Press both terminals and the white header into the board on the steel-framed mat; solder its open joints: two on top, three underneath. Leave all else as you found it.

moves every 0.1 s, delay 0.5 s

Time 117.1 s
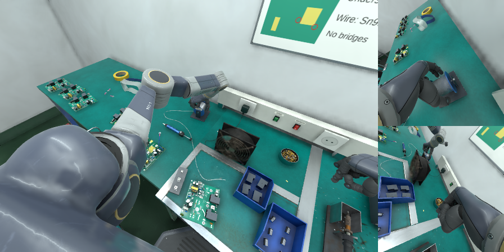C548 R603602293496599513475486596000t521544580i517546624m506543574r490540566l478539560e605605205 L515637412516598508588490454066t514494624i524413626m506413626r490460564l478460558e473563347 E535548

hold
hold
L499490499
L500479499
L499469500
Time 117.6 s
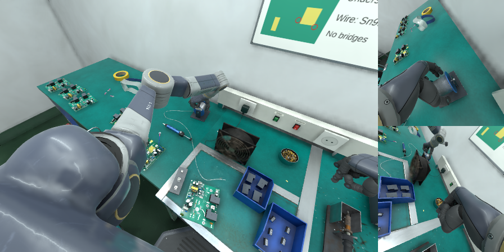C548 R603602293496599513475486596000t521544580i517546624m506543574r490540566l478539560e605605205 L515637412516598508588490454066t515494624i524413626m507413626r490460566l479460559e473563347 E535548

L499465498500501500500r500500499e498481501
L499466494500504501500e494477500
L499471489500508501500
L499482482500513502500
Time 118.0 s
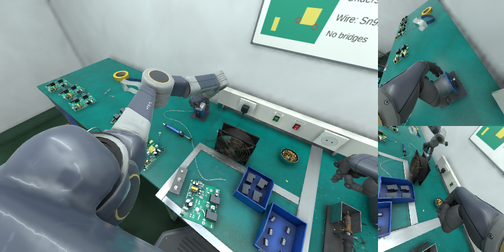C548 R603602293496599513475486596000t521544580i517546624m506543574r490540566l478539560e605605205 L515634412516598508588490454066t515494624i524413626m507413626r490460567l479460559e472560347 E535548

L499491477500516502500
L499496476500518503500
L499497476500519503500
L499497475500518503500
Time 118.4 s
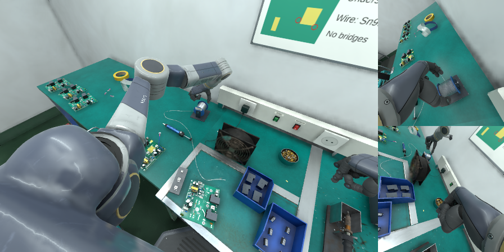C548 R603603293496599513475486596000t521544580i517546624m506543574r490540566l478539560e605606205 L515620410515599507586491450066t515494624i524413626m507413626r490460566l479460559e468551347 E535548

L499496475500518502500e483487496
L499497475500518502500
L499497475500518503500
L499497475500519503500e483504498
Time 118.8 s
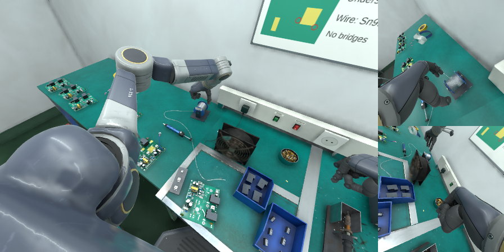C548 R603603293496599513475486596000t521544580i517546624m506543574r490540566l478539560e605606205 L515617401512599504571494430066t515494624i524413626m507413626r490460566l479460559e457546346 E535548

L499497476500519503500e482507498
L499497476500518502500e482506497
L499497475500518502500e483509497
L499497475500518503500e485508497
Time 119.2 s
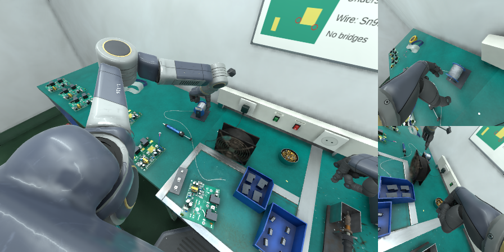C548 R603603293496599513475486596000t521544580i517546624m506543574r490540566l478539560e605606205 L515615390510600502550497413066t515494624i524413626m507413626r490460566l479460559e450541345 E535548

L499497476500518503500e485507496
L500497479500516502500e487511497
L499498482500513502500
L499498486500509501500
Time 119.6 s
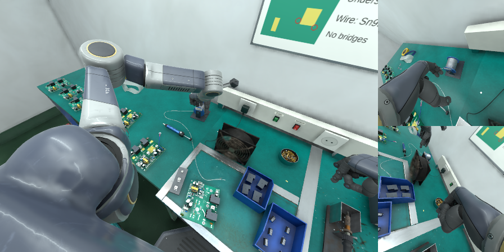C548 R603603293496599513475486596000t521544580i517546624m506543574r490540566l478539560e605606205 L514614380505600500524499403066t515494624i524413626m507413626r490460566l479460559e441544343 E535548

L500499490500506501500
L500499495500504501500
hold
hold
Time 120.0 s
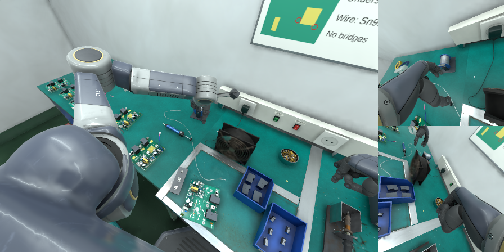C548 R603603293496599513475486596000t521544580i517546624m506543574r490540566l478539560e605606205 L514613370501600500498500400066t515494624i524413626m507413626r490460566l479460559e434547342 E535548

hold
hold
hold
L499500500
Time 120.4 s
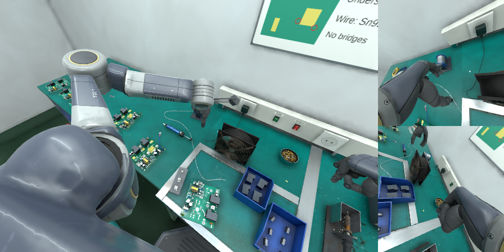C548 R603603293496599513475486596000t521544580i517546624m506543574r490540566l478539560e605606205 L514613367500600500490500401066t515494624i524413626m507413626r490460566l479460559e433547341 E535548

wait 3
Le501507501
Le497515501
Le496523501
Le499520502
hold
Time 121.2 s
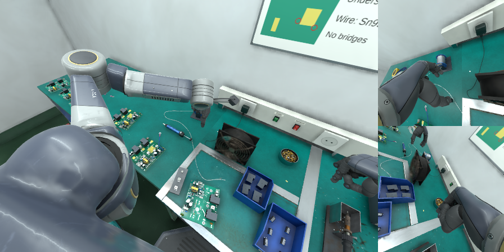C548 R603603293496599513475486596000t521544580i517546624m506543574r490540566l478539560e605606205 L514613367500600500490500401066t515494624i524413626m507413626r490460566l479460559e433547341 E535548

hold
hold
hold
hold
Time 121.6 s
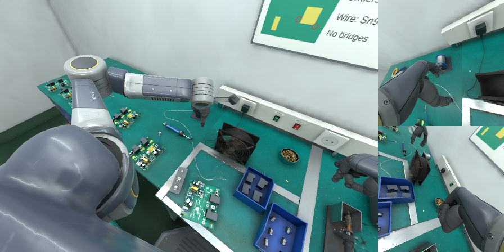C548 R603602293496599513475486596000t521544580i517546624m506543574r490540566l478539560e606605205 L514612367500600500490500401066t515494624i524413626m507413626r490460566l479460559e432552342 E535548

B499500500
B492499500
B480496500
B466494499
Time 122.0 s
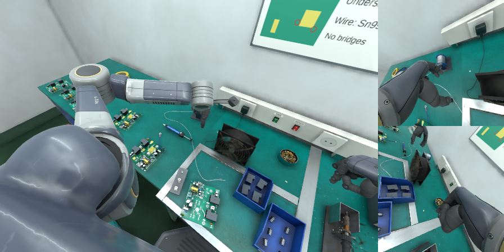C548 R603604293496599513475486596000t521544580i517546624m506543574r490540566l478539560e604606205 L514614367500600500490500401066t515494624i524413626m507413626r490460566l479460559e432556342 E535548

B454492499
B445490499
B441489500
B440489500
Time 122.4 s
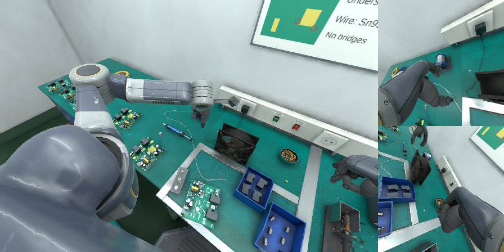C548 R602604292496599512475487596000t521544580i517546624m506543574r490540566l478539560e604606203 L513615366499600499490499401066t515494624i524413626m507413626r490460566l479460559e431556340 E535548

B442490499
B448491499
B456492500
B467494500
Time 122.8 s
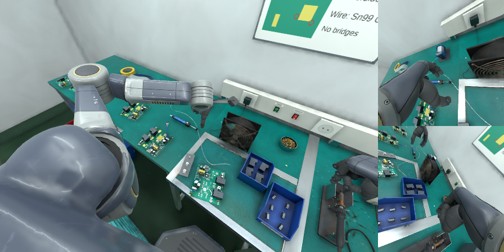C548 R603604293497599513475486596000t521544580i517546624m506543574r490540566l478539560e606606207 L514614367500600500490500401066t515494624i524413626m507413626r490460566l479460559e433556345 E535548

B479496499
hold
hold
hold
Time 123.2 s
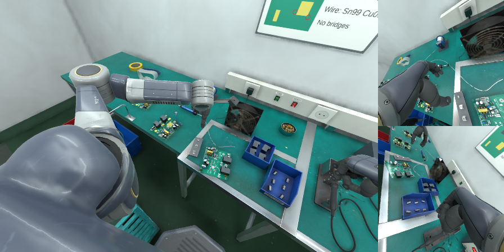C548 R603604294497599513475486596000t521544580i517546624m506543574r490540566l478539560e605606206 L514614368500600500490500401066t515494624i524413626m507413626r490460566l479460559e433556343 E535548

hold
hold
hold
hold
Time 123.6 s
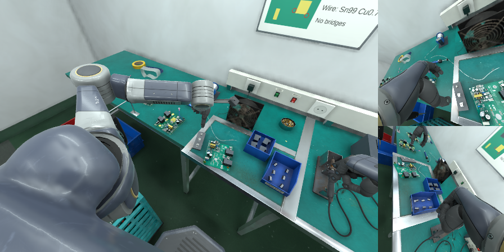C548 R603604294496599513475486596000t521544580i517546624m506543574r490540566l478539560e605606205 L514614368500600500490500401066t515494624i524413626m507413626r490460566l479460559e433556343 E535548

hold
hold
hold
E497500
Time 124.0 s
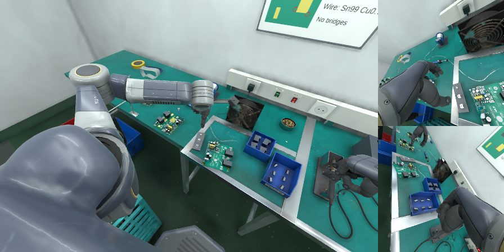C548 R603604293496599513475486596000t521544580i517546624m506543574r490540566l478539560e605606205 L514614367500600500490500401066t515494624i524413626m507413626r490460566l479460559e432556342 E535548

E479503
E448509
E415515
E392518
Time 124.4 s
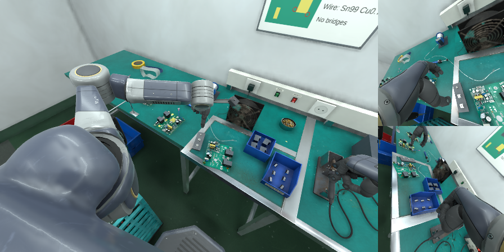C548 R603604293496599513475486596000t521544580i517546624m506543574r490540566l478539560e604606204 L514614367500600500490500401066t515494624i524413626m507413626r490460566l479460559e432556342 E535548

E388519
E404516
E436511
hold
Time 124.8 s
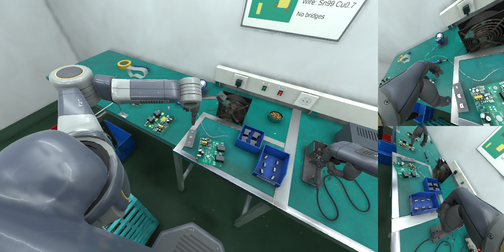C549 R591603311494599512459486590000t521544580i517546624m506543574r490540566l478539560e608606224 L490614368500600500508500400066t515494624i524413626m507413626r490460566l479460559e414555329 E525550

hold
hold
hold
hold
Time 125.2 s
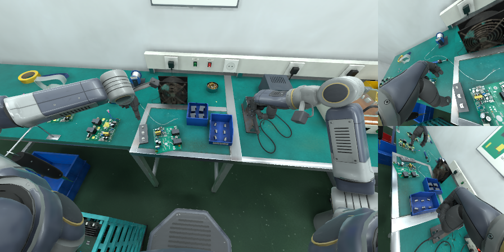C554 R550602344490599509425486565000t521544580i517546624m506543574r490540566l478539560e601605272 L434613354500600500548500412066t515494624i524413626m507413626r490460566l479460559e382554287 E500554

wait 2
Lt500501500i499498500m499503499
Lt500506501i497492501m498520492
Lt500513500i494486499m498537475
Lt500516499i493486498m500536459
Lt500512498i495490498m504521460
hold
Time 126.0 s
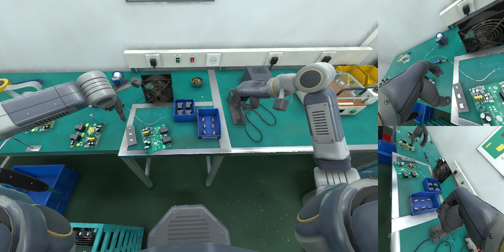C554 R544602346489599508422486561000t521544580i517546624m506543574r490540566l478539560e600605277 L429612351500600500552500415066t515494624i524413626m507413625r490460566l479460559e379554281 E498554

hold
Lm500501497
hold
L500503498500501500500t500487501i499508501
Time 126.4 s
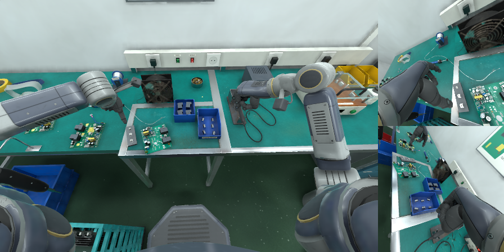C554 R544602346489599508422486561000t521544580i517546624m506543574r490540566l478539560e600605277 L429612351500600500552500415067t515506624i518399625m505450600r490460566l479460559e379554281 E498554

L501510496500503500500t500483501i499512501
L501520494500506500500t500485501i500511500
L501528492500509500500t500487500i500506499
L501530491501510500500t500486500i500508499e496514490
L501528492501509499500t500487500i500511500e496511490
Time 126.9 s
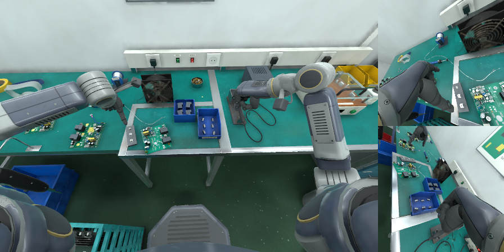C554 R544602346489599508422486561000t521544580i517546624m506543574r490540566l478539560e600605277 L429613351500600500552500415070t515512623i516396624m506457575r490460566l479460559e379554281 E498554

L501523493500508499500t500489500i500511500
L501518495500506500500t500491500i500512500
L501513496t500492500i500512500
L500510497500501500500t500492500i500512500
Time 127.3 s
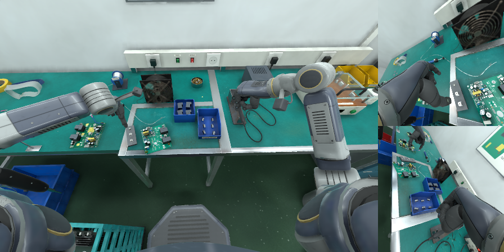C554 R544602346489599508422486561000t521544580i517546624m506543574r490540566l478539560e600604277 L429622349500600499543500410043t515492624i515410626m506457575r490460566l479460559e377560278 E498554

L500506499500501500500t500499499i500504499
Lt501492498i501509498m500500498r500500498l500500499
Lt500501500i500501500m500499500r501500500l500501501
Lt500495499i500506499m500500499r500500499l500501500
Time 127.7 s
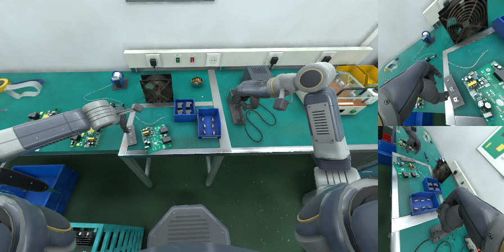C554 R544602347489599508422486561000t521544580i517546624m506543574r490540566l478539560e600604277 L430632346500600500533500406021t515478624i515425626m506457574r490460566l479460559e376564275 E498554

Lt500490497i501510497m500500497r500500497l500500498
Lt500500501i499500500m500500501r500500501l501500500
Lt500497500i500503500m499500500r500499500l501500500
Lt500504502i499496502m500500502r500500502l500500502
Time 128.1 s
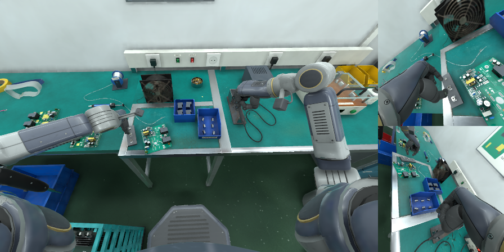C554 R544602347489599508422486561000t521544580i517546624m506543574r490540566l478539560e600604277 L430634346500600500532500405012t515472624i515434625m506457574r490460566l479460559e376565274 E498554

Lt500503501i500496501m500500501
L500504499r500500501
L500512498
L500517498i499499500
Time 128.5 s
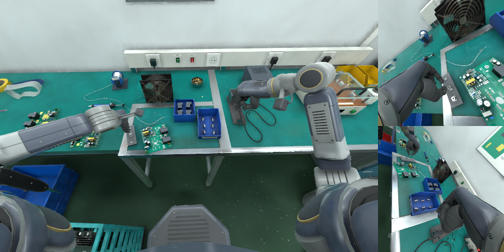C554 R544602347489599508422486561000t521544580i517546624m506543574r490540566l478539560e600604277 L430634346500600500532500405003t515467623i516440624m507457573r490460565l479461558e376565275 E498554

L500517499e502510501
L500515499e501506501
L501511499
L501506499
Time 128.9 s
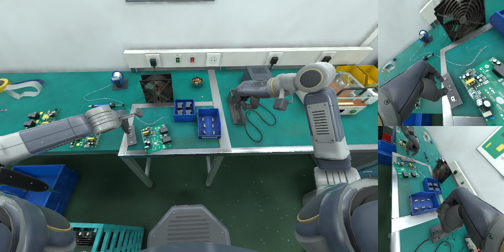C554 R544602347489599508422486561000t521544580i517546624m506543574r490540566l478539560e600604277 L430637346500600500532500405008t515470624i516436625m506457574r490460566l478461560e376567274 E498554

hold
L500500499
Lt500495500i500503501
hold
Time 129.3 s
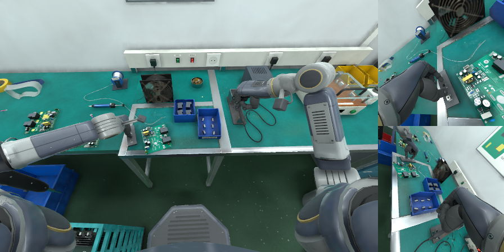C554 R544602347489599508422486561000t521544580i517546624m506543574r490540566l478539560e600605277 L430644346500600500532500405009t515470624i515436625m506457574r490460566l478461560e377571275 E498554

Lt500495500i501505500
Lt500495500i501507500
Lt500495500i501507500
Lt500497500i501508499
Lt500497499
